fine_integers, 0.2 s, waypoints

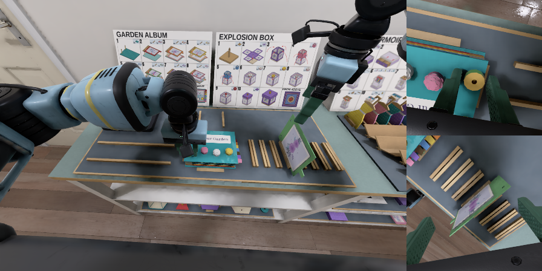R 519 -241 214, 0 0 -100, 87 -50 0, 110. L 455 63 68, -1 0 -100, 3 100 0, 33. Base. Head 3 51. Camera 224 4 438, 63 3 -78, 5 -100 0
51863,-24077,21444,27205,15711,83,11000,45523,6260,6796,-406,-31359,-73,3340,0,0,0,507,8919

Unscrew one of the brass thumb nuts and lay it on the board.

51882,-24096,21404,27203,15713,84,11000,45520,6265,6794,-8234,-30277,-97,3340,6,-1,0,504,8918
